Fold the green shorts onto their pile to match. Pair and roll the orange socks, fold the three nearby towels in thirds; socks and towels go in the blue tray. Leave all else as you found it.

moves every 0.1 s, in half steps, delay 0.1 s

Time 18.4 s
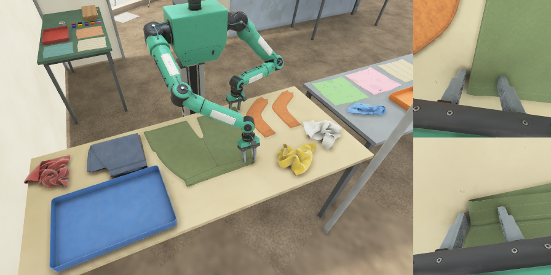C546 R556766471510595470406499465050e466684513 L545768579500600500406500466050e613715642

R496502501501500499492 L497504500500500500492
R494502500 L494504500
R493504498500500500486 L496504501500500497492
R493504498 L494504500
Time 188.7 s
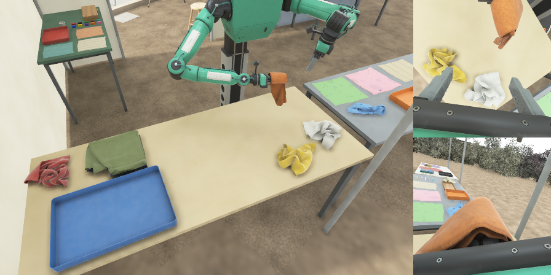C546 R605682550600491501499476403005e458676564 L623653523476597511542500591090e684625593

R505454526570482480500e513472473
R503456517578486480500e513480479
R500460508582488482500e512486483
R497464500585490482500e509488486
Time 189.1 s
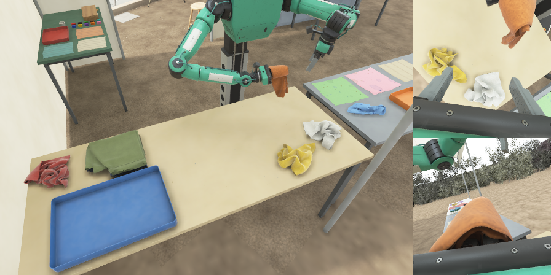C546 R605674552597474501510533406005e460671560 L623653523476597511542500591090e684625593

R497468491582494485500e510488487
R497472486577496487500e506488489
R495476483570498489500e506484489
R493480479564502488500e507478485
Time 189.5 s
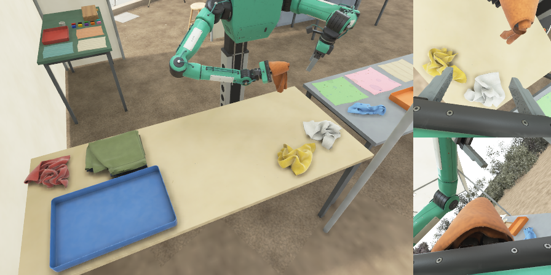C546 R604669549594468489517572433005e461669558 L623653523476597511542500591090e684625593

R492484472557504490500e507472482
R492490466550506491500e507468479
R489494460543508492500e507464479
R487500460535510494500e507466482
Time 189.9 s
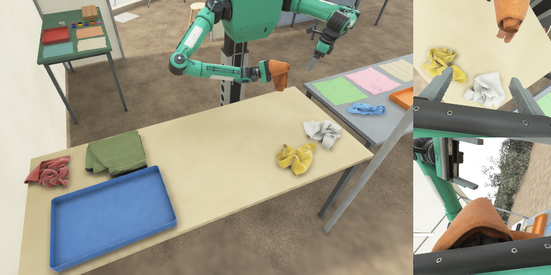C546 R601667540590468471522592466005e462662554 L623653523476597511542500591090e684625593

R487504463527510493500e507472485
R489506469520510495500e507478487
R491506479511508497500e506486492
R495502491506504500500e504492496
